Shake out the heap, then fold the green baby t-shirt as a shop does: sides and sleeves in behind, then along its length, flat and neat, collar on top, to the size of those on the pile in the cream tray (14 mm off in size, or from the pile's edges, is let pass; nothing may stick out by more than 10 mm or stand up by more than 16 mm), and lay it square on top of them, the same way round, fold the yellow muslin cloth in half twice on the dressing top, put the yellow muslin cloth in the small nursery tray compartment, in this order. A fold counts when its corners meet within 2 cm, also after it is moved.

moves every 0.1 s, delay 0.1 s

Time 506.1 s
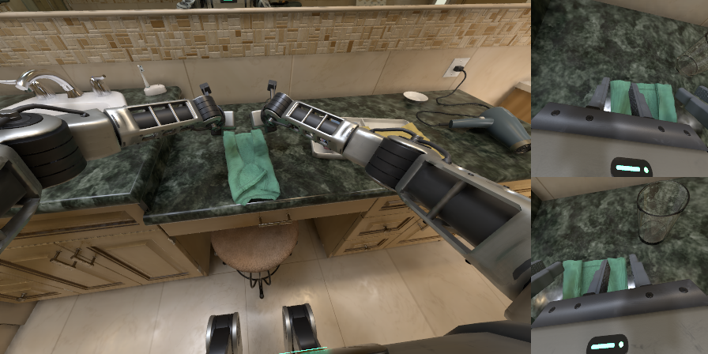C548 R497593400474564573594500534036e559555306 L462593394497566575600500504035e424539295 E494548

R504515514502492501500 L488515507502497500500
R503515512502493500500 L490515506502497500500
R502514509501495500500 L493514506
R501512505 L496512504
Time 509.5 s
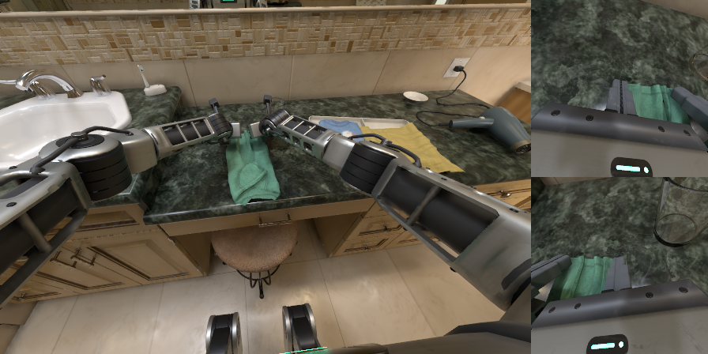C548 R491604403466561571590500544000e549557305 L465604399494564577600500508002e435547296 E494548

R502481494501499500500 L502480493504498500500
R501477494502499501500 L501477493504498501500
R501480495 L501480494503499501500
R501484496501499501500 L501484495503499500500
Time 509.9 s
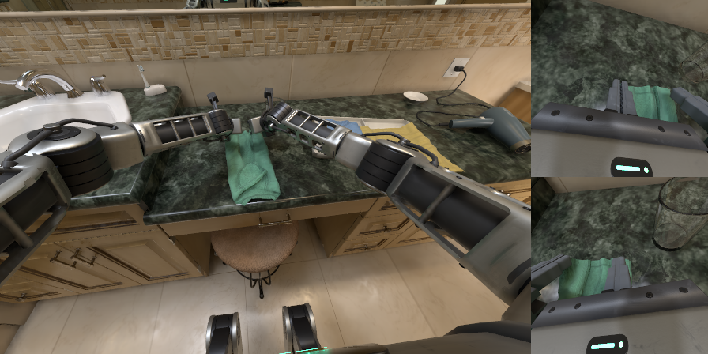C548 R492595401464559572590500545000e556556305 L466595396491560580599500510002e429543296 E494548

R501491497 L501491497
R500497499 L501497499
hold
hold
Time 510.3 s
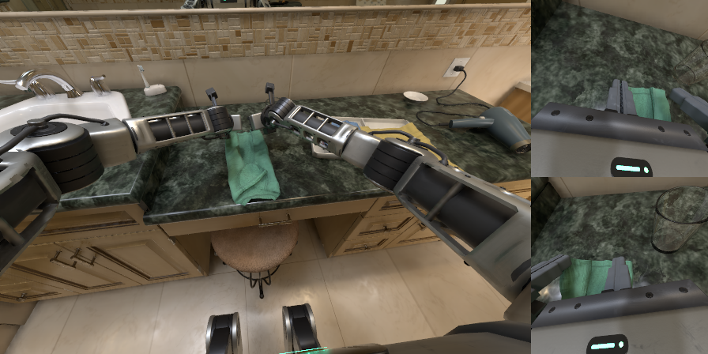C548 R492593400464559572589500545000e558556305 L466593395491559581599500511002e428542296 E494548

R501501501499500500510 L498507502498501500500
R502503503499500500512 L497514505497501500500
R503504504498501501500 L497518507497502500500
R503504504498501501508 L497519507497502500500
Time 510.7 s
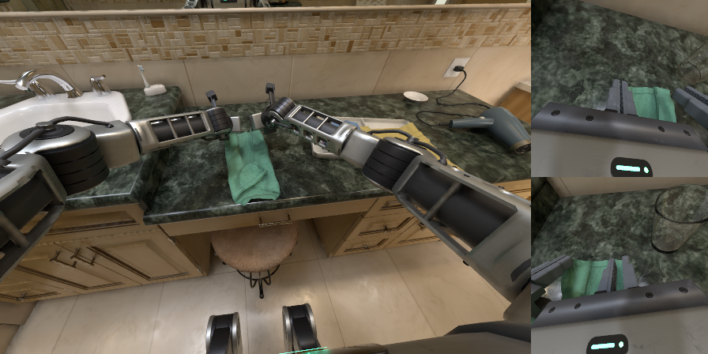C548 R493594401464560571589501545012e557555305 L465598397492561579600500510002e430544296 E494548

R503503504498500500500 L495516505497502500500
R503503503498499500511 L496512503497501500512
R504503503498499501500 L495506502
R504504503499499502507 L496501500500500500528
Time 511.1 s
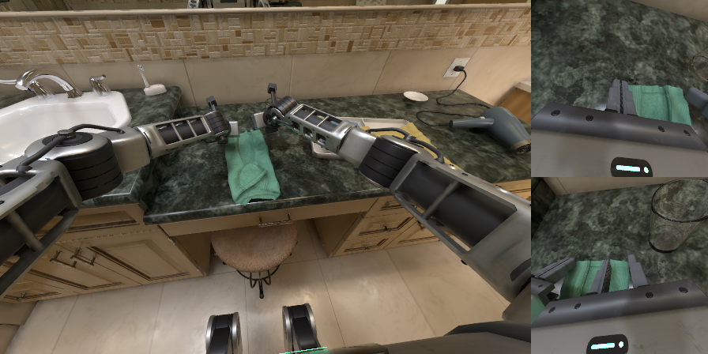C548 R494595403463562569589503545031e556555306 L463603398494564576600500508014e433546296 E494548

R504504503 L495498499
R503504502499500502500 L495497499500500500505
R501503501 L497494499500501498500
R500503501 L499491498500502497503e489491500
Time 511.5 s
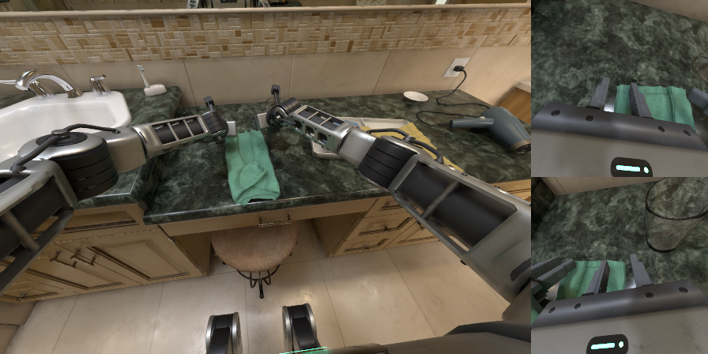C548 R495597404461562568589506546038e556555306 L461602398495564577600499507035e430546296 E494548

L500489498500502496500
R500501500 L500489498500502496500
L500493499500501497500
hold
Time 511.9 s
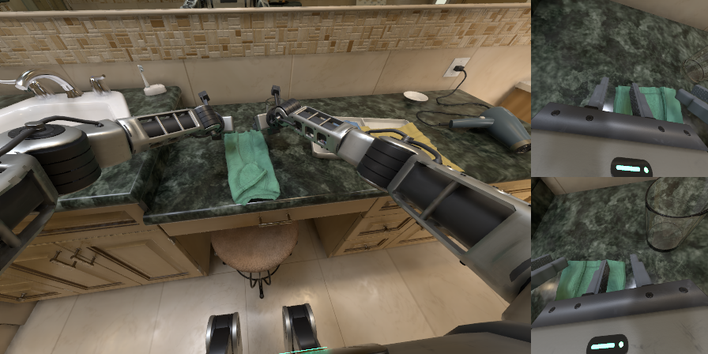C548 R495597404461562568589506546038e555555306 L461597397500564577600494505038e426542295 E494548

hold
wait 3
L500501500
hold
hold
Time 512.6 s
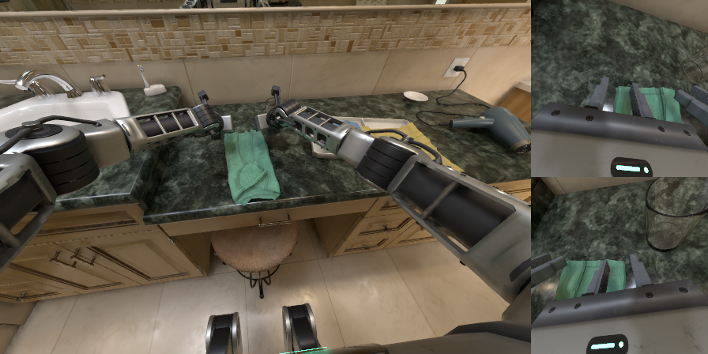C548 R495597404461562568589506546038e555555306 L461598397500564577600494505038e426543295 E494548

hold
R500505501 L501505501
R499510502 L501510501
R498514502 L501514502
R499514502 L500514502
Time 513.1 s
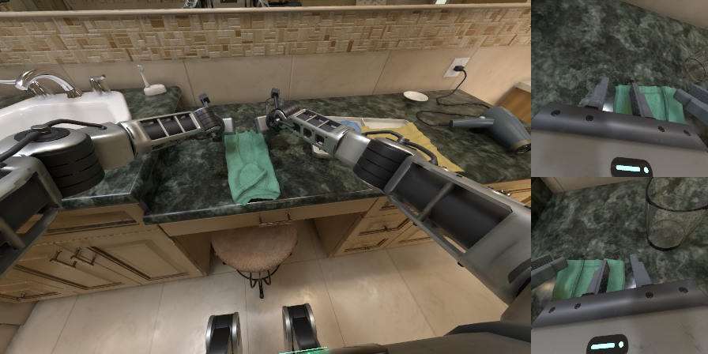C548 R495601404461562568589506546038e553556305 L462601398500564577600494505038e428545295 E494548

R499512502 L500512502
R499509501 L501509502
R498505500
R499503500500500500495 L502502500500500500496
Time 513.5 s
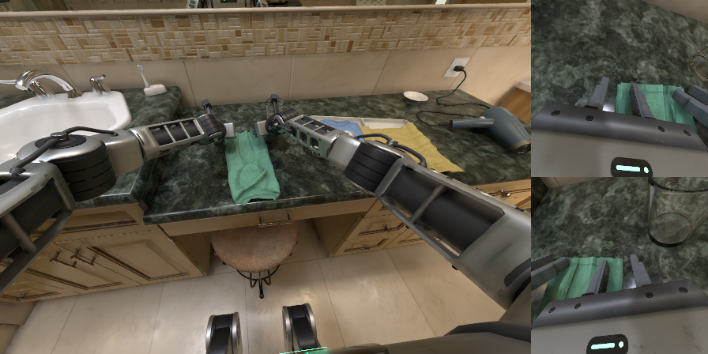C548 R494604405461561569589506546038e549556305 L462604399500564577600494505038e430547296 E494548

R498503500 L502503500
R497503499500500499493 L503502501500500500491
R497503499 L504503501
R497503499499500499491 L504503501499500500491
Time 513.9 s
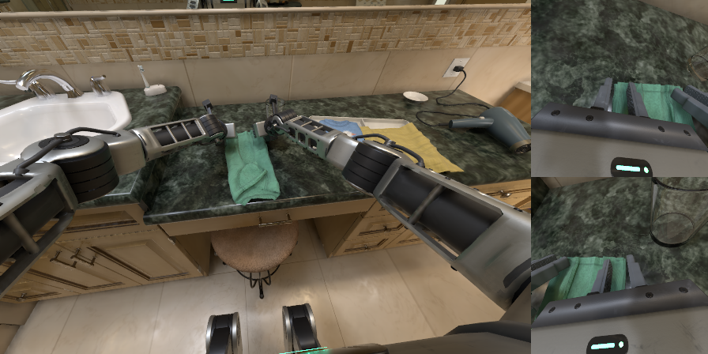C548 R493604405461561569589506546027e548556305 L463604399500564577600494505027e431547296 E494548

R496503498 L504503500
R496503498499500500491 L503503500499500500491
R496504498 L504503501
R497504499500500499497 L503504501500500500497
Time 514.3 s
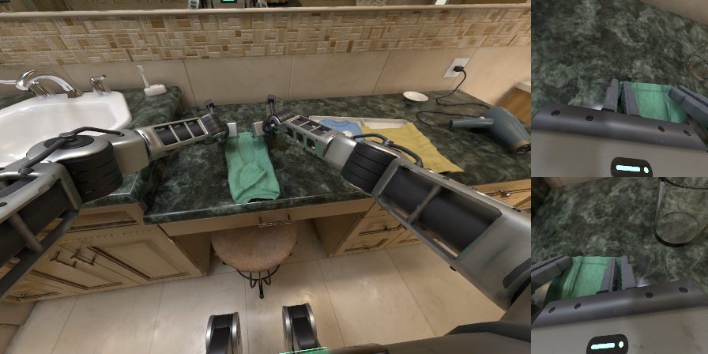C548 R492604404460561569589506546008e548556305 L464604399500564577600494505008e433547296 E494548

R497504498 L504504501
R497504498 L503504500
R499504499499500500500
hold
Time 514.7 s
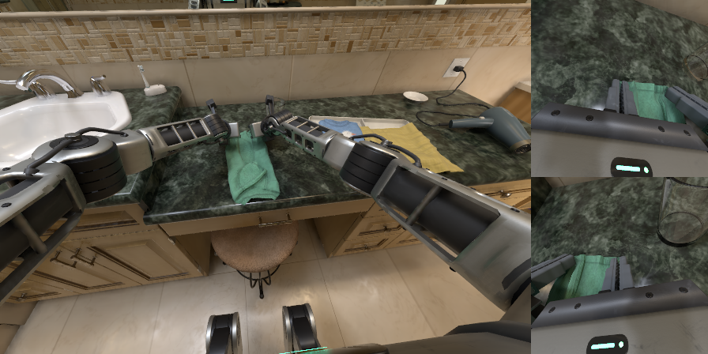C548 R490604404461561569589506546004e547557305 L465604400500563577600494505003e434547296 E494548

R501504499499500500496 L501504500
hold
R500504500
hold
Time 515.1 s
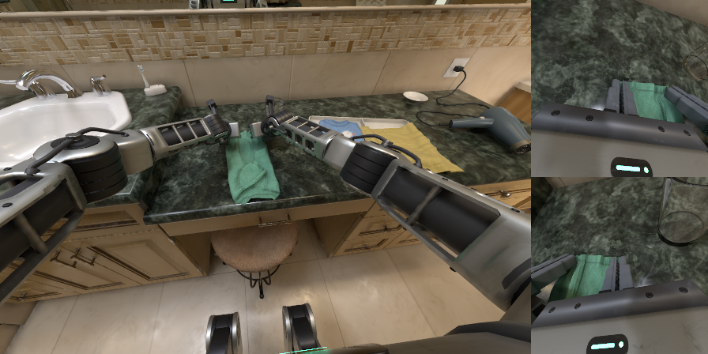C548 R490604404460561569589506546003e547557305 L466604400500563577600494505003e434548296 E494548

hold
hold
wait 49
R501497497500500498500 L501497497500499502500
R501489494501500498500 L502489495501498503500
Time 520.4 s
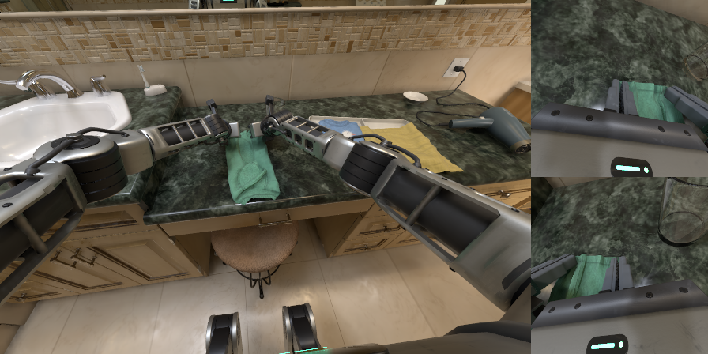C548 R490604403461561569589505546003e549557305 L466604399499563577600495505003e434547296 E494548

R502481493503501498500 L502481493502497503500
R502477493503501498500 L502476492503496503500
R502479494503500498500 L501479493503496503500
R501484495502500499500 L501483495503497503500
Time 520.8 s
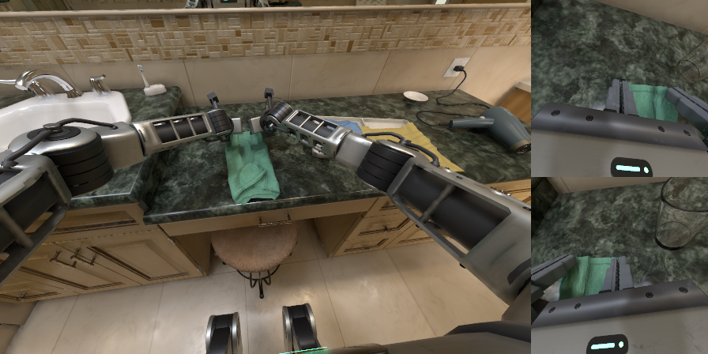C548 R491595400463559572589501545003e557556305 L467595396493560580599499510003e430543296 E494548

R501491497501500499500 L500491497
L500497499
hold
hold
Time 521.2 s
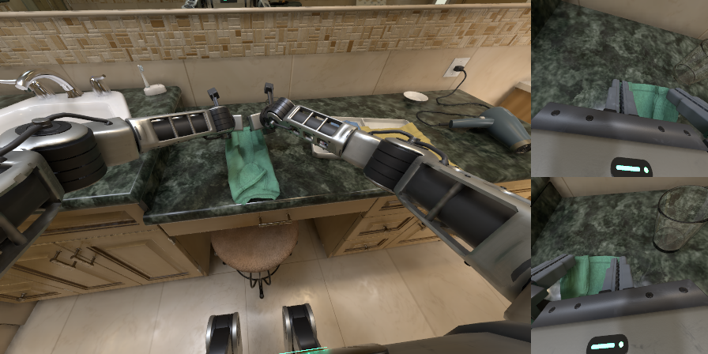C548 R491593400464559572589500545003e559555305 L467593395491559580599500512003e429542296 E494548

hold
hold
R501494496501500500500 L501494496501500500500
R502488491502499501500 L502488491502500500500
R503483487503499502500 L503483487503500500500
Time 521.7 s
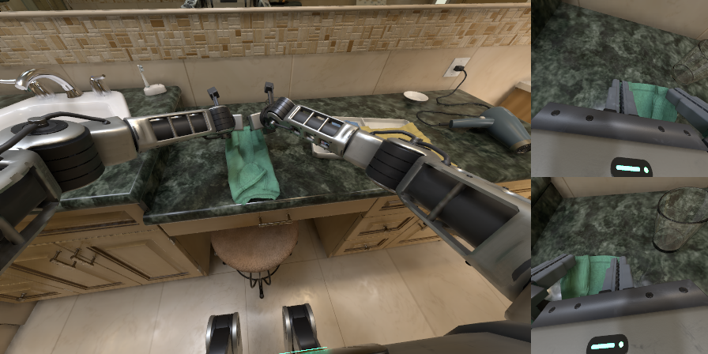C548 R492590398463558573589499546003e562556305 L467590393491557581599500511003e427541296 E494548

R503481485503498502500 L503481486503500501500e487489498
R503479484503498502500 L503480484504500501500e487488498
R504479483503498502500 L503479483504500501500
R504481482503498502500 L504482482503500500500
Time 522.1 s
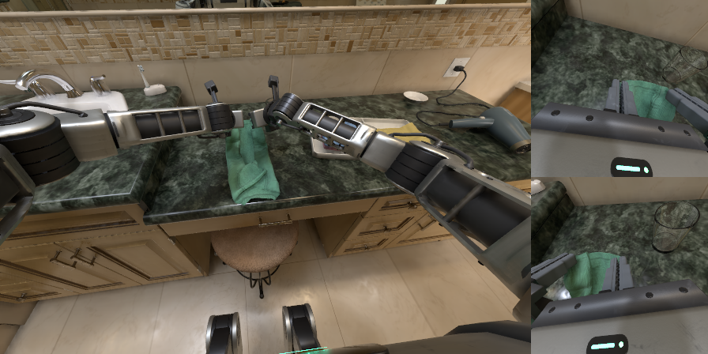C548 R493582391459553574588500548003e571556303 L469582386490553584599500511003e421536295 E494548

R504484482504498502500 L505483482504500500500
R504487481503498501500 L504487481504500501500
R504489480503497501500 L504489480503500501500
R504490479503497502500 L505490479503500500500
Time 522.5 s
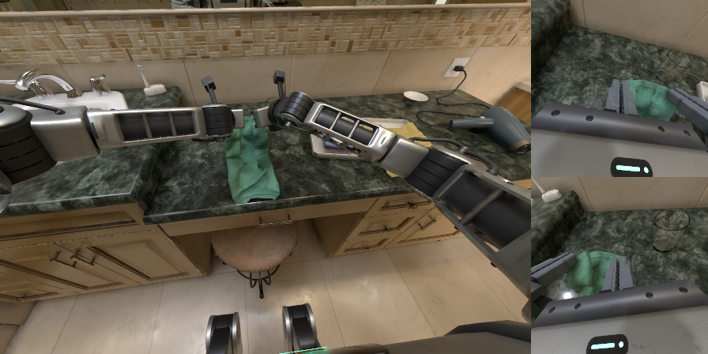C548 R495575383456548575586499551003e579557301 L471576378490548587599500511003e416534293 E494548

R505491478503497502500 L505491478504500500500
R505491477503497502500 L505492477504500500500e495497498
R505492476503496502500 L505493476503500501500e495496498
R505495476503496502500 L505494477503500501500e498499499
